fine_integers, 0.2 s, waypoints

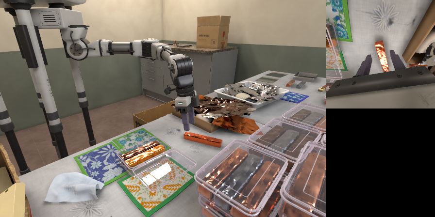R 779 -314 808, 15 -7 -99, 41 91 0, 52. Camera 715 -956 1155, -5 91 -40, 100 5 -2
77942,-31357,80791,6194,29182,-547,5206

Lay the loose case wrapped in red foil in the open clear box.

78031,-31315,78443,6048,29243,-539,5056
